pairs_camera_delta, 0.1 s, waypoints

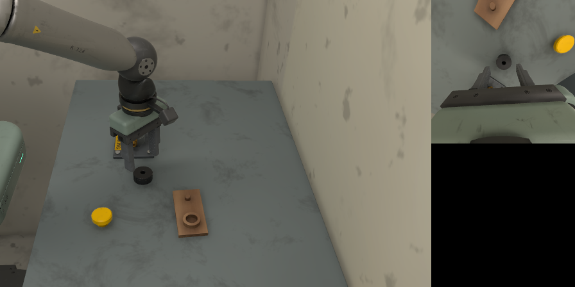R -151 27 969, -4 79 61, -63 45 -63, 58. Base. Camera 684, 6 -79 -61

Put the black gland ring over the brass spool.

position x=+0 y=+8 z=+2 rotation rx=+0.1 ry=+0.2 rz=+1.3 | base forward=+0 left=+0 turn_left=+0.0
